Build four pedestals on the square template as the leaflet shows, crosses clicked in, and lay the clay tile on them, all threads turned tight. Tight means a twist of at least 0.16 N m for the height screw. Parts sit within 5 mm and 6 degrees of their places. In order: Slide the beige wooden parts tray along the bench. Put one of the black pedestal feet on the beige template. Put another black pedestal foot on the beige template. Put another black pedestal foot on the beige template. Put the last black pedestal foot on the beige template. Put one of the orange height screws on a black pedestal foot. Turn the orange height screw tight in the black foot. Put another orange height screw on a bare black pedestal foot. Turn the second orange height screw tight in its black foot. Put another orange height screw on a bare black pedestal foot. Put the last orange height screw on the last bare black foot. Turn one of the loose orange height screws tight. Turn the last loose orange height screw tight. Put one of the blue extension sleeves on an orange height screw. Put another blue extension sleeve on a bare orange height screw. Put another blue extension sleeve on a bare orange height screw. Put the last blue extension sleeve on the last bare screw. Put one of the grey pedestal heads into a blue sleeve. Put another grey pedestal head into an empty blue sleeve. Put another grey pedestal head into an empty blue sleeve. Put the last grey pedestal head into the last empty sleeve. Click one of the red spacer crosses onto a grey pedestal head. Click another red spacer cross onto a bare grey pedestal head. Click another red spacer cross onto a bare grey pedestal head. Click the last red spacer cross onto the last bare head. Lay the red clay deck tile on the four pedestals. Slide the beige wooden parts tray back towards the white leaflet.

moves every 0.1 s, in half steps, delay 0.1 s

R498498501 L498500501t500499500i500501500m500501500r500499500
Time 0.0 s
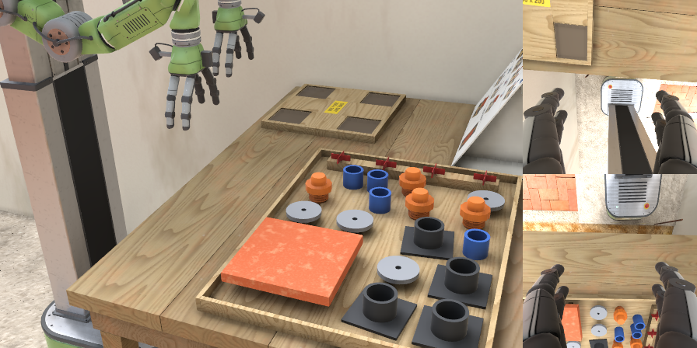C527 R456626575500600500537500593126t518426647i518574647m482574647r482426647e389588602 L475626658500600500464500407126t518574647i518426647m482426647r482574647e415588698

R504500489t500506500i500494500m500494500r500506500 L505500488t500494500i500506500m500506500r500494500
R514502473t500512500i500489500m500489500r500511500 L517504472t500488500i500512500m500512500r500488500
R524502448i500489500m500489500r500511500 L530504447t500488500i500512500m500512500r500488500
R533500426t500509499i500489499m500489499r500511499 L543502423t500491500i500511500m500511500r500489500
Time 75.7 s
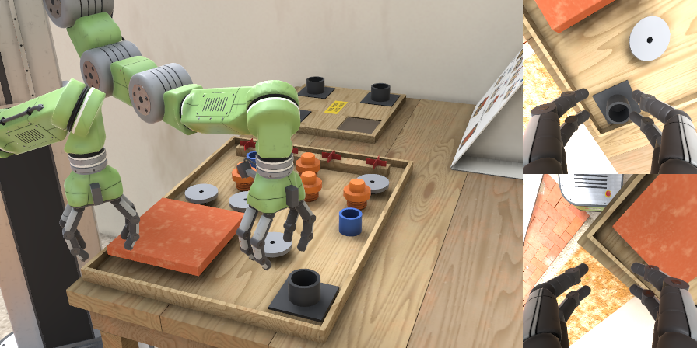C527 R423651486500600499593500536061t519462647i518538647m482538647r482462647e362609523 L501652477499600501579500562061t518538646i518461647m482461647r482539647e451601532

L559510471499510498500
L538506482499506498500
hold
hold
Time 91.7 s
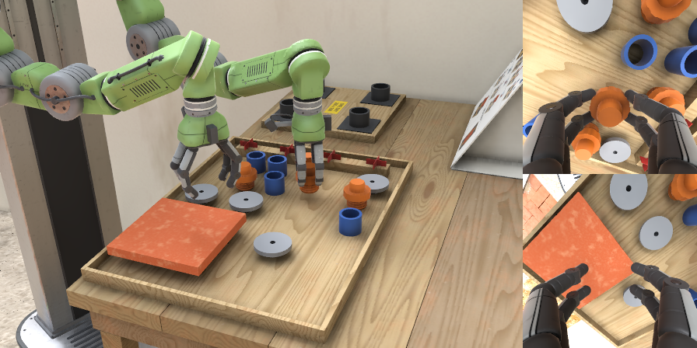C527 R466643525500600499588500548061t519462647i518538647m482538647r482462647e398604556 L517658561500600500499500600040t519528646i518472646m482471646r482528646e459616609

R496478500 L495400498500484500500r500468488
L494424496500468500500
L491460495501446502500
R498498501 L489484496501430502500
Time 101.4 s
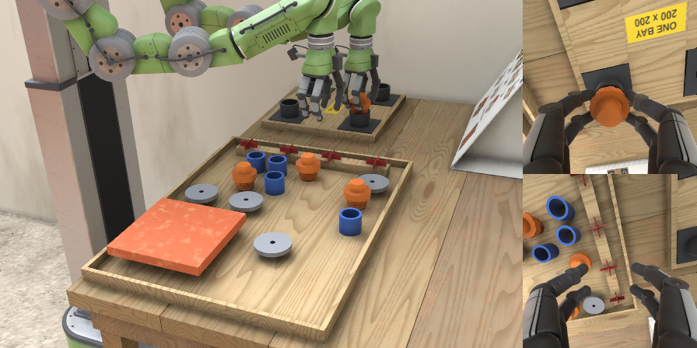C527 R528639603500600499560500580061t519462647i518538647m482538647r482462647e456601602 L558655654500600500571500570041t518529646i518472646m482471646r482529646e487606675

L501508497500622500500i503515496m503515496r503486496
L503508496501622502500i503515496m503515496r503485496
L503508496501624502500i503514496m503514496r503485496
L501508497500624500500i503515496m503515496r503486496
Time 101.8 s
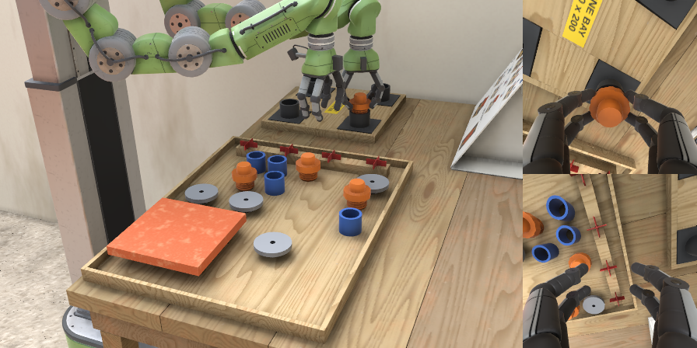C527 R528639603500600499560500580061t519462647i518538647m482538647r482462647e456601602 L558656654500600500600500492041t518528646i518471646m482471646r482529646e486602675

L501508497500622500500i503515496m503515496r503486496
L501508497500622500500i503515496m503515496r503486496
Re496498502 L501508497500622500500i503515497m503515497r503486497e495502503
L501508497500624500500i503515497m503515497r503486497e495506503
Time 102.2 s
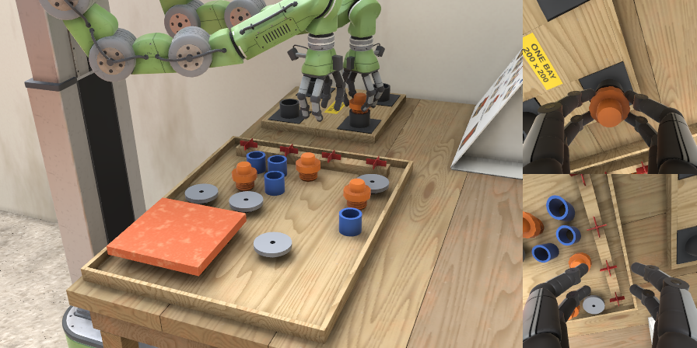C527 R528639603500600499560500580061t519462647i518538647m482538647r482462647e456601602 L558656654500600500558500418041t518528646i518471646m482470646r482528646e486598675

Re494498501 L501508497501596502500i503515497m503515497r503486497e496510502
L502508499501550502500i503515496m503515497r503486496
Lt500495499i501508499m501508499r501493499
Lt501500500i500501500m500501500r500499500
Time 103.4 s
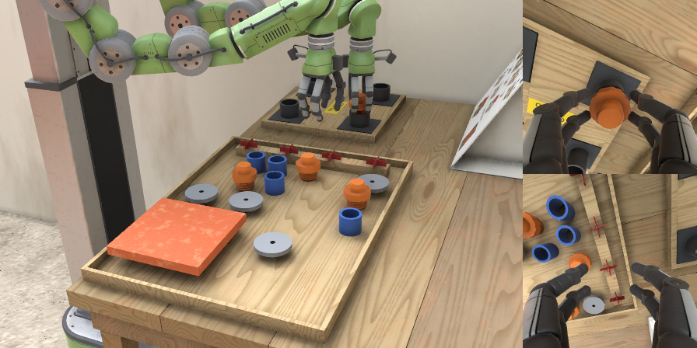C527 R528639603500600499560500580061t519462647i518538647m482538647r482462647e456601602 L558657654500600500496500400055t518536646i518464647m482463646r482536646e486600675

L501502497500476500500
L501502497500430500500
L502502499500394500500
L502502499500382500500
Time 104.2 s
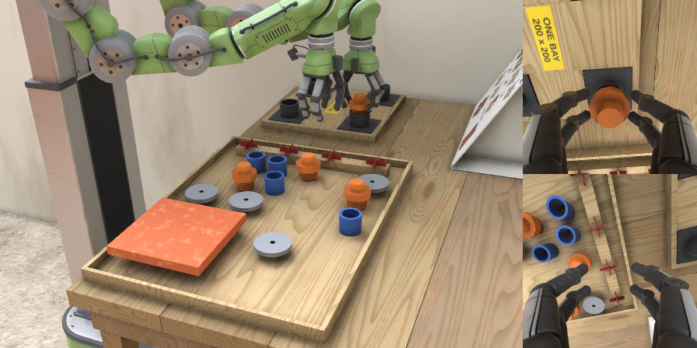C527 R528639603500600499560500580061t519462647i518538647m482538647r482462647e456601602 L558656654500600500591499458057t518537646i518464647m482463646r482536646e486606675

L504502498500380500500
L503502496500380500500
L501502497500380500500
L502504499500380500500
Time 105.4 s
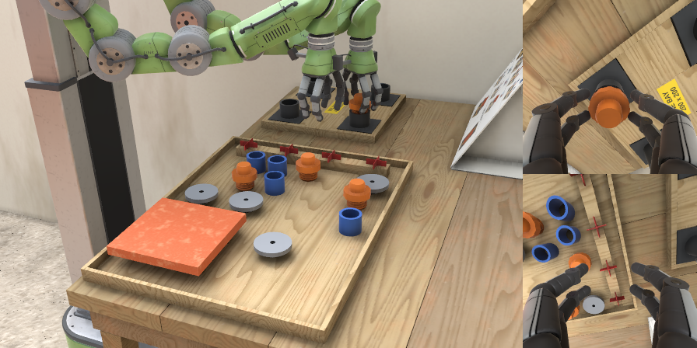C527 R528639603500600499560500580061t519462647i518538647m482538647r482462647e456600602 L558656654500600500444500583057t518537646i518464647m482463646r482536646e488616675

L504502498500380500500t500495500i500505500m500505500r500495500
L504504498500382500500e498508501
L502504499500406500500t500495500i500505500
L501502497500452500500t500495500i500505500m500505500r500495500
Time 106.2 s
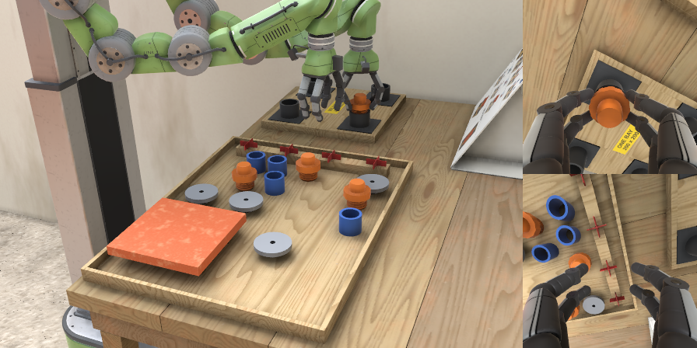C527 R528639603500600499560500580061t519462647i518538647m482538647r482462647e456600602 L558656654500600500400500501045t518530647i518469647m482469647r482530647e489619674

L503506496500572500500t500491497i500516496m500514496r500486496
L503506496500606500500t500489497i500516496m500515496r500485496
L501504497500618500500
L502504499500620500500t500490498m500514497
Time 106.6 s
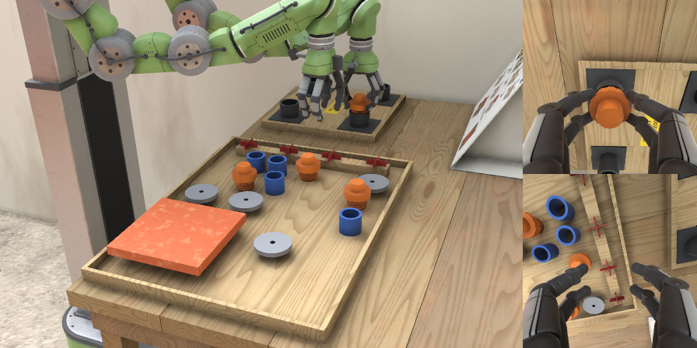C527 R528639603500600499560500580061t519462647i518538647m482538647r482462647e456600602 L558657654500600500415500553041t518529646i518471646m482471646r482529646e489618674

L502504499500620500500
L502504499500620500500
L504504498500620500500
L504504498500620500500
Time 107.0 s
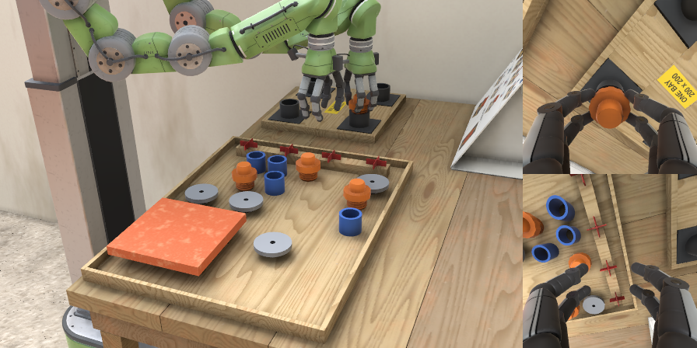C527 R528639603500600499560500580061t519462647i518538647m482538647r482462647e456600602 L558657654500600500485500599041t519529646i518471646m482471646r482529646e488615675

L504504498502620499500
L504504498500620500500
L504504498500620500500
L504504498500620500500
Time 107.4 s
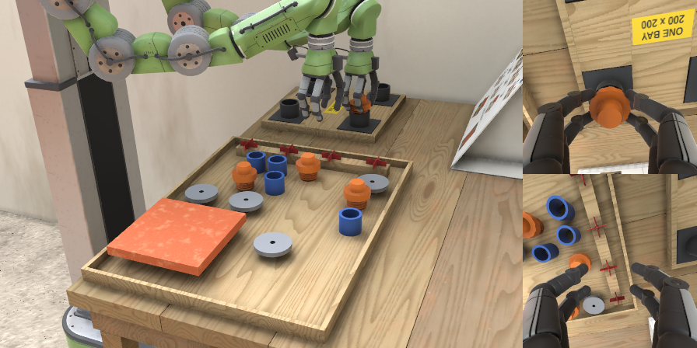C527 R528639603500600499560500580061t519462647i518538647m482538647r482462647e456600602 L558657654500600500565500576041t519529646i518471646m482471646r482529646e487611675

L503504496500620500500
L503504496500620500500
L504504498500620500500
L504504498500620500500
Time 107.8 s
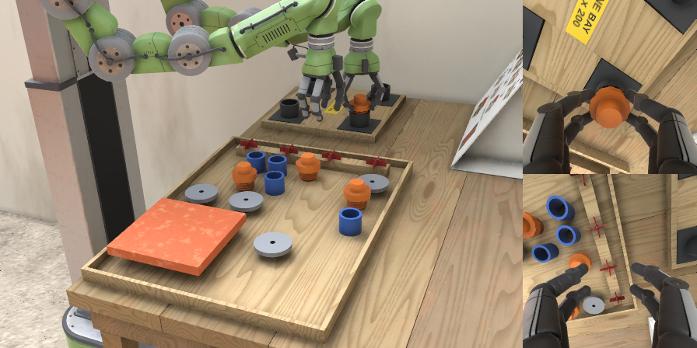C527 R528639603500600499560500580061t519462647i518538647m482538647r482462647e456600602 L558657654500600500600500499041t519528646i518471646m482471646r482529646e487608675

L504504498500620500500
L503504496500620500500
L503504496500620500500
L501504497500620500500
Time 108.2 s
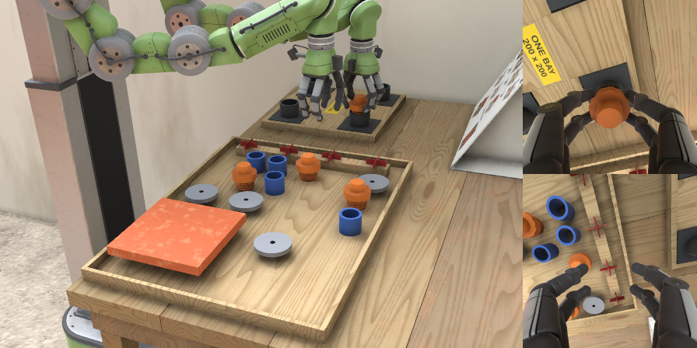C527 R528639603500600499560500580061t519462647i518538647m482538647r482462647e456600602 L558657654500600500565500424041t519528646i518471646m482471646r482529646e486604675

L502504499500618500500
L504504498500594500500
L504504498500548500500
Lt500495499i500507499m500507499r500493499
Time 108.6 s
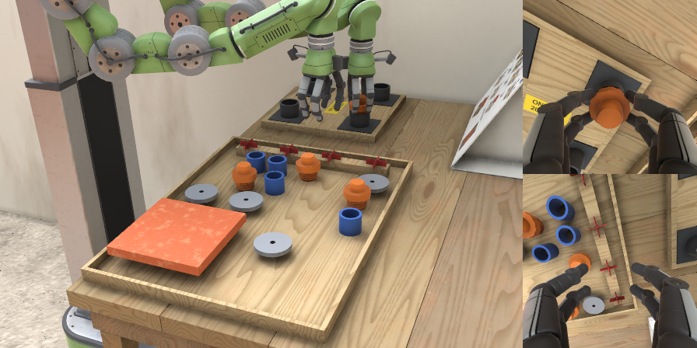C527 R528639603500600499560500580061t519462647i518538647m482538647r482462647e456600602 L558657654500600500497500400041t519528646i518471646m482471646r482529646e486601675

Lt500501500i500501500m500501500r500500501
L504502498i500499500m500499500r500501500
L504502498500500500500t500502500i500498500m500499500r500501500
Lt500502500i500498500m500498500r500502500
Lt500503500i500497500m500497500r500503500
Lt500505500i500495500m500494500r500506500
Lr500506500
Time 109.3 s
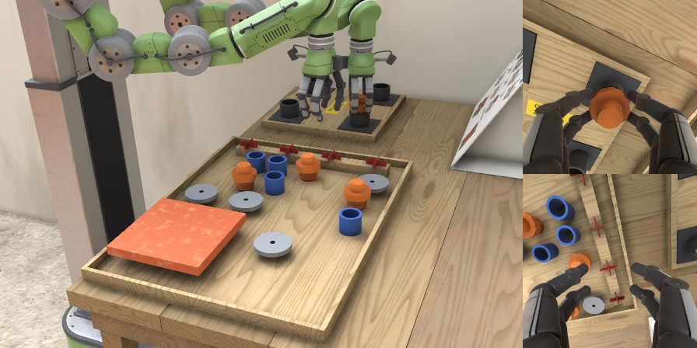C527 R528639603500600499560500580061t519462647i518538647m482538647r482462647e456600602 L558657654500600500495500400048t519532646i518468646m482467646r482532646e486601675

L501504497t500503500m500497500r500504500
Lr500501500
L501502497500474500500
L502502499500428500500
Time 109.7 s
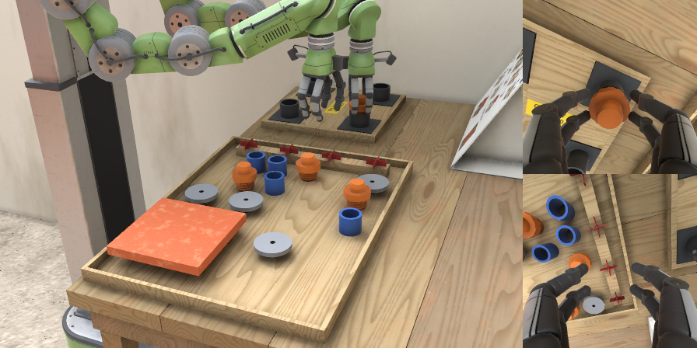C527 R528639603500600499560500580061t519462647i518538647m482538647r482462647e456600602 L558657653500600500497500400055t519536646i518464646m482464646r482537646e486601675

L502502499500394500500
L502504499500382500500
L502502499500380500500
L502502499500380500500
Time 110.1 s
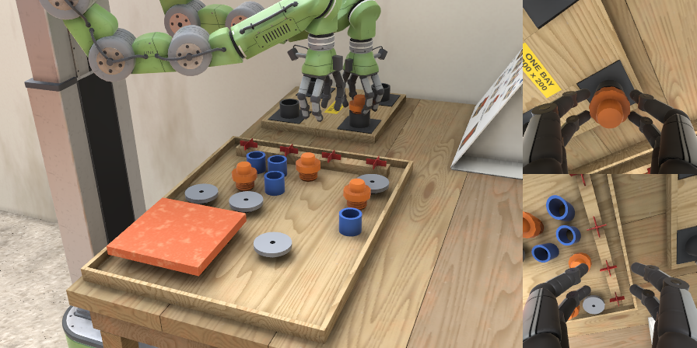C527 R528639603500600499560500580061t519462647i518538647m482538647r482462647e456600602 L558657654500600500565500424056t519536646i518464646m482464646r482536646e486604675

L502502499500380500500
L501504497500380500500
L503504496498380501500
L503502496498382501500
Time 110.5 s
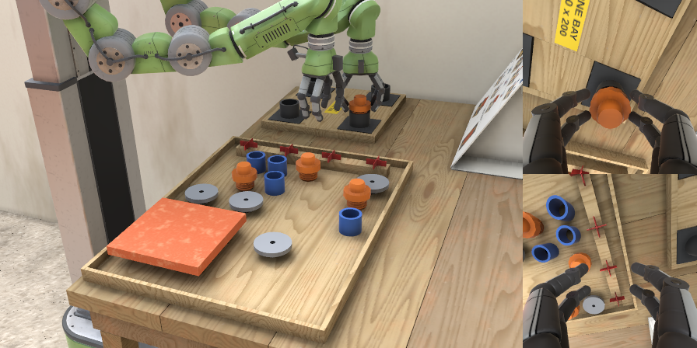C527 R528639603500600499560500580061t519462647i518538647m482538647r482462647e456600602 L558657654501600500600499500056t519536646i518464646m482464646r482536646e486609675

L504502498501380502500e500510500
L502504499501380502500
L502504499500380500500
L502502499500380500500
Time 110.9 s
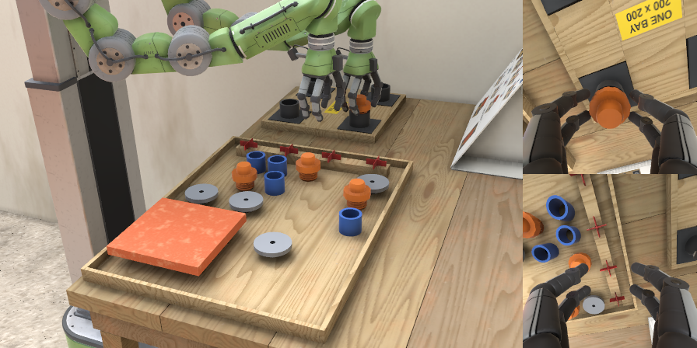C527 R528639603500600499560500580061t519462647i518538647m482538647r482462647e456600602 L558658654500600500565500576056t519536646i518464646m482464646r482536646e487612675

L503502496500380500500
L503502496500382500500
L503502496500382500500
L502504499498380501500
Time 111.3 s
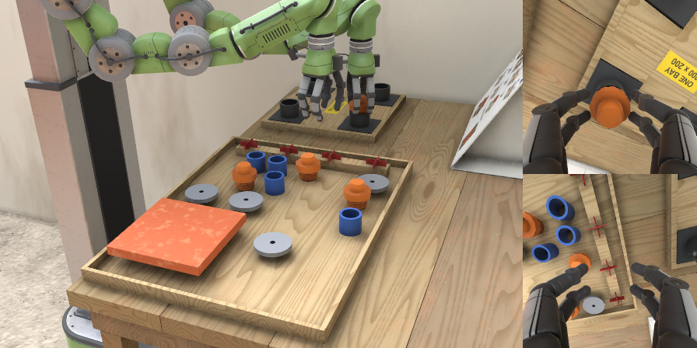C527 R528639603500600499560500580061t519462647i518538647m482538647r482462647e456600602 L558657653500600500485500599056t519536646i518464646m482464646r482536646e488615675

L502504499498380501500
L502504499500380500500
L502502499501380502500t500495500i500505500m500505500r500495500
L501502497500380500500
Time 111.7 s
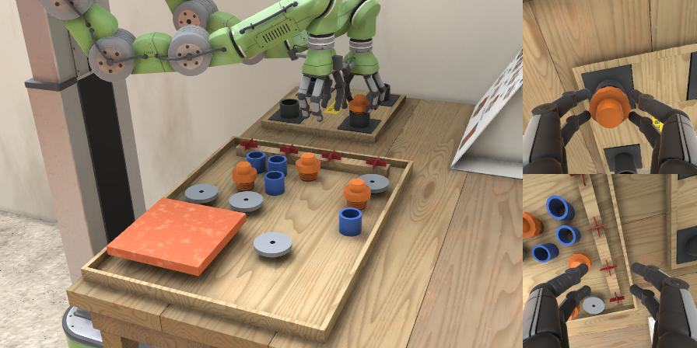C527 R528639603500600499560500580061t519462647i518538647m482538647r482462647e456600602 L558657654500600500415500552056t519536646i518464646m482464646r482536646e489619675

L504502498500406500500r500495500
L503504496500452500500t500495500i500505500m500505500r500495500
L504502498i500505500m500505500r500495500
Lt500501500r500499500
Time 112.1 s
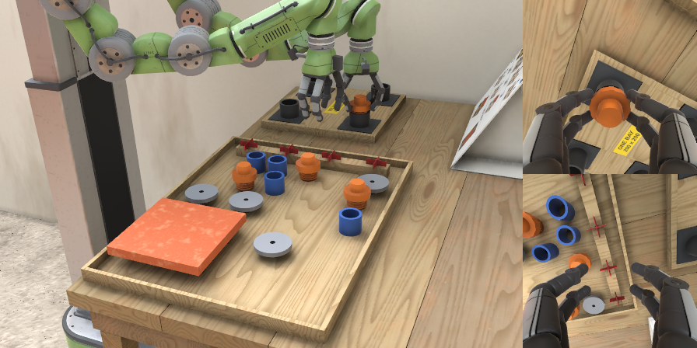C527 R528639603500600499560500580061t519462647i518538647m482538647r482462647e456600602 L558657654500600500400500501045t519530646i518469646m482469646r482531647e490620674

Lt500498500r500497500
L501506497500526500500t500494498i500509498m500508498r500491498
L501506497500572500500t500488497i500514496m500513496r500484496
L501506497500606500500i500515496m500514496r500484496
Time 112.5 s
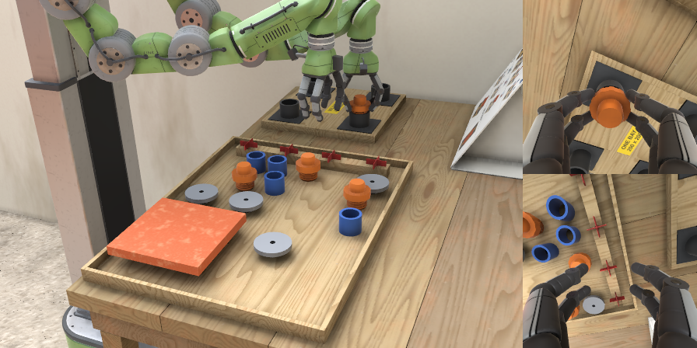C527 R528639603500600499560500580061t519462647i518538647m482538647r482462647e456600602 L558657654500600500401500514042t519529646i518471647m482471646r482530646e489620674

L502506499500618500500
L502506499500620500500m500514497
L502504499502620499500
L502504499502620499500
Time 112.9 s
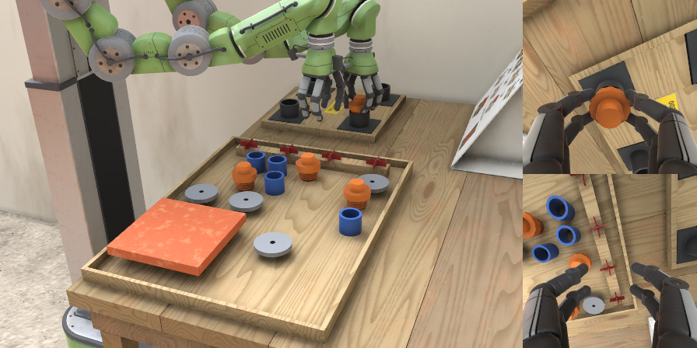C527 R528639603500600499560500580061t519462647i518538647m482538647r482462647e456600602 L558658654500600499445501583041t519528646i518471646m482471646r482529646e489618675

L504504498500620500500
L504504498501620502500
L504504498502620499500
L504506498502620499500
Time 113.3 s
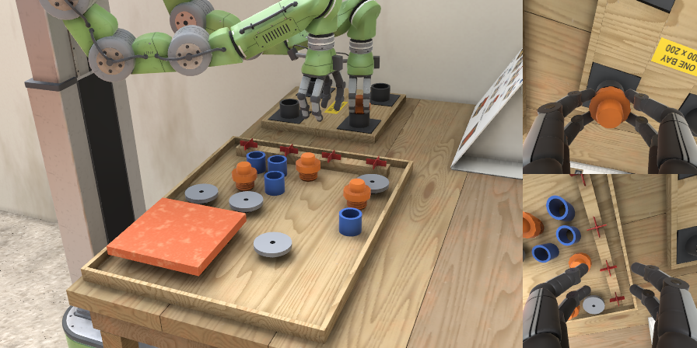C527 R528639603500600499560500580061t519462647i518538647m482538647r482462647e456600602 L558658654500600500527500596041t519528646i518471646m482471646r482529646e488615675

L504506498500620500500
L504504498500620500500
L504504498500620500500
L504504498502620499500
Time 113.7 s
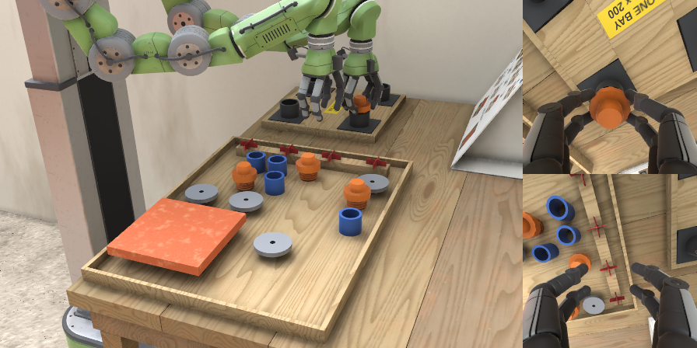C527 R528639603500600499560500580061t519462647i518538647m482538647r482462647e456600602 L558658654500600500591500542041t519528646i518471646m482471646r482529646e487612675

L503504496500620500500
L503504496500620500500
L503504496500620500500
L503504496500620500500
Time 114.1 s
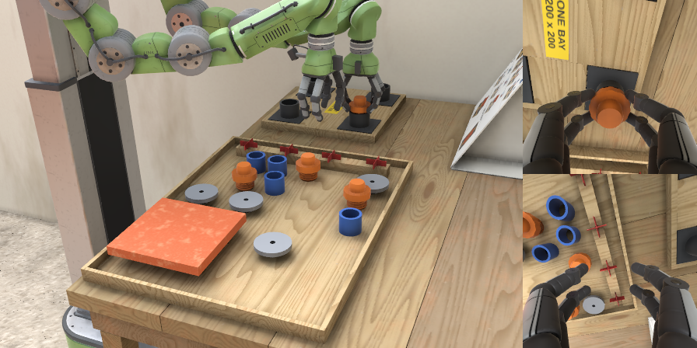C527 R528639603500600499560500580061t519462647i518538647m482538647r482462647e456600602 L558658654500600500591500458041t519528646i518471646m482471646r482529646e487609675

L503504496500620500500
L504504498499620498500
L504504498499620498500
L504504498500594500500
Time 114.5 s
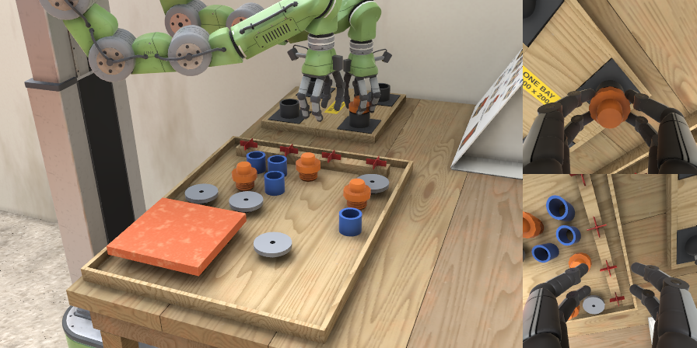C527 R528639603500600499560500580061t519462647i518538647m482538647r482462647e456600602 L558658653500600500527500404041t519528646i518471646m482471646r482529646e486605675

L503504496500548500500
L503504496500514500500t500495499i500507498m500507498r500493498
Lt500501500i500501500m500501500r500500501
L504502498i500499500m500499500r500501500
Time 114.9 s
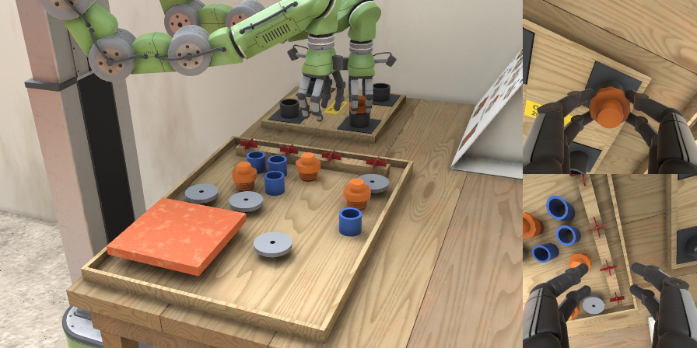C527 R528639603500600499560500580061t519462647i518538647m482538647r482462647e456600602 L558658653500600500495500400042t519528646i518471646m482470646r482529646e486603675

Lt500502500i500499500m500499500r500502500e490482503
Lt500502500i500498500m500498500r500502500e493484504
Lt500503500i500497500m500497500r500503500
Lt500505500i500494500m500494500r500506500
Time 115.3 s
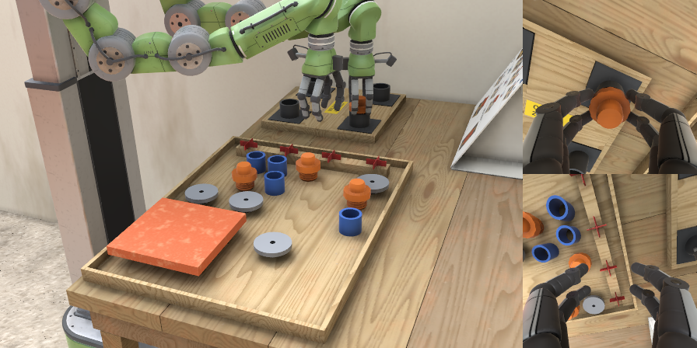C527 R528639603500600499560500580061t519462647i518538647m482538647r482462647e456600602 L558658653500600500495500400046t519531646i518469646m482468646r482532647e486602675

Li500495500m500494500r500505500
Lt499504500m500497500
Lr500501500
L501502497500474500500
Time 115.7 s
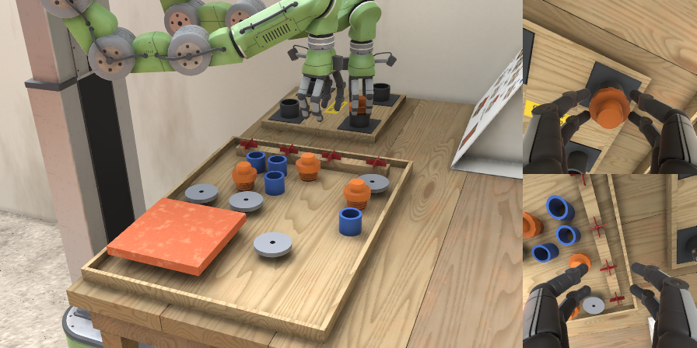C527 R528639603500600499560500580061t519462647i518538647m482538647r482462647e456600602 L558658653500600500495500400056t519536646i518464646m482463646r482536647e486601675

L502502499500428500500
L502504499500394500500
L502504499500382500500
L501502497500380500500
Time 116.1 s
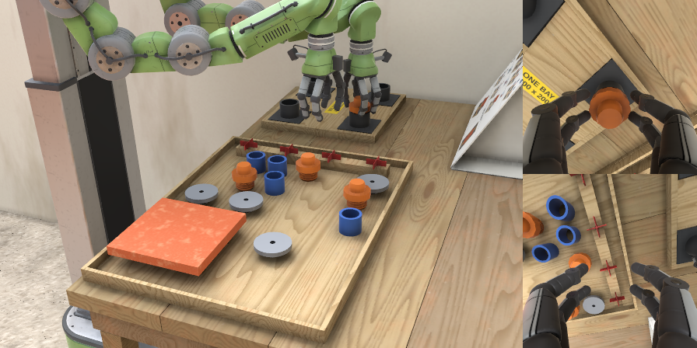C527 R528639603500600499560500580061t519462647i518538647m482538647r482462647e456600602 L558658654500600500547500412057t518536646i518464646m482463646r482536647e486604675

L501502497500380500500
L502502499500380500500
L502504499499380503500
L502504499499380503500
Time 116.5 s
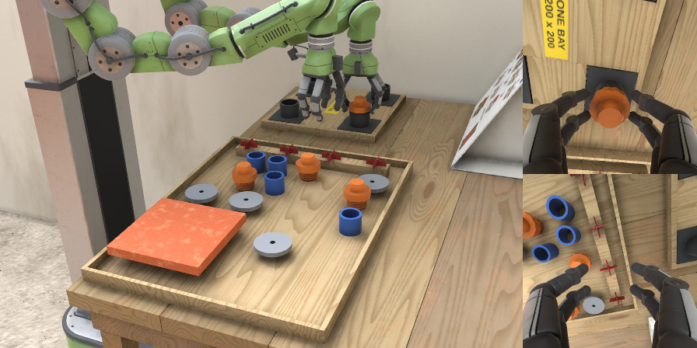C527 R528639603500600499560500580061t519462647i518538647m482538647r482462647e456600602 L558658654501600500598499479057t518536646i518464646m482463646r482536647e486608675

L503502496500380500500
L503502496502380499500
L501502497500382500500
L502504499500382500500
